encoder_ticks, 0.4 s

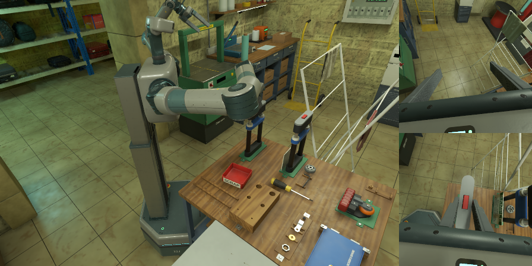R joints 110 46 -98 130 -95 63 42, 539 -103 1139, 35 36 -86, 71 -70 0, 35. L joints 70 116 -8 126 -68 92 62, 301 529 1426, 74 14 -66, 46 -82 34, 128. Torso joints 754. Base. Camera 242 -1184 1709, -1 83 -56, 100 -3 -7
3303,2574,936,3530,968,2765,2530,35,2842,3372,1962,3477,1273,3096,2757,128,754,0,0,2048

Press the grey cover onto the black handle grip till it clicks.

3304,2570,935,3527,974,2771,2528,0,2844,3373,1962,3476,1274,3097,2757,128,754,0,0,2048
